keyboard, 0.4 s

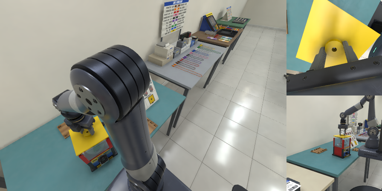R -281 537 291, 0 100 0, 99 0 -14, 44. Base. Camera 1560, 0 70 72, 100 0 0

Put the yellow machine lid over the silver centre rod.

> a1 f10 x9
